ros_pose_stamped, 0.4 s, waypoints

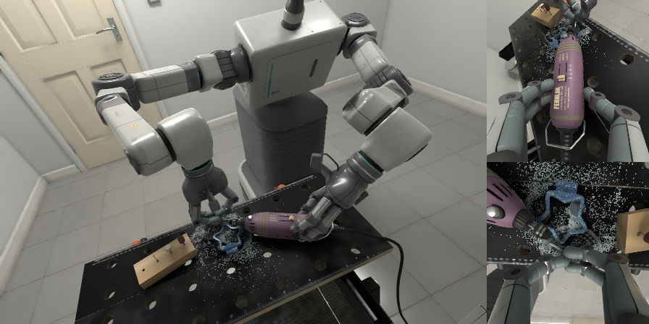R 607 -441 14, 1 0 -100, 10 -99 0, 0, tips 0 -7 129, 12 3 130, -12 2 130. L 717 -284 35, -10 -73 -68, -78 48 -40, 42, tips 0 30 145, 12 -28 146, -12 -30 146. Camera 988 -438 466, -76 17 -63, 34 93 -16
right_pose: {position: {x: 0.6075, y: -0.4411, z: 0.0143}, orientation: {x: -0.999, y: -0.050, z: -0.003, w: 0.001}}
right_gripper: {position: 0.0000}
right_thumb: {thumb_x: 0.0000, thumb_y: -0.0066, thumb_z: 0.1291}
right_index: {index_x: 0.0115, index_y: 0.0027, index_z: 0.1303}
right_middle: {middle_x: -0.0115, middle_y: 0.0018, middle_z: 0.1300}
left_pose: {position: {x: 0.7167, y: -0.2841, z: 0.0349}, orientation: {x: 0.380, y: -0.834, z: 0.338, w: 0.215}}
left_gripper: {position: 0.0421}
left_thumb: {thumb_x: 0.0000, thumb_y: 0.0304, thumb_z: 0.1451}
left_index: {index_x: 0.0115, index_y: -0.0277, index_z: 0.1464}
left_middle: {middle_x: -0.0115, middle_y: -0.0298, middle_z: 0.1464}

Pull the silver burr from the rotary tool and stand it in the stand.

right_pose: {position: {x: 0.6140, y: -0.4520, z: 0.0186}, orientation: {x: -0.992, y: -0.123, z: -0.005, w: 0.006}}
right_thumb: {thumb_x: 0.0000, thumb_y: -0.0041, thumb_z: 0.1277}
right_index: {index_x: 0.0115, index_y: 0.0001, index_z: 0.1288}
right_middle: {middle_x: -0.0115, middle_y: -0.0005, middle_z: 0.1289}
left_pose: {position: {x: 0.7166, y: -0.2841, z: 0.0348}, orientation: {x: 0.380, y: -0.834, z: 0.338, w: 0.215}}
left_gripper: {position: 0.0271}
left_thumb: {thumb_x: 0.0000, thumb_y: 0.0085, thumb_z: 0.1386}
left_index: {index_x: 0.0115, index_y: -0.0115, index_z: 0.1420}
left_middle: {middle_x: -0.0115, middle_y: -0.0125, middle_z: 0.1418}
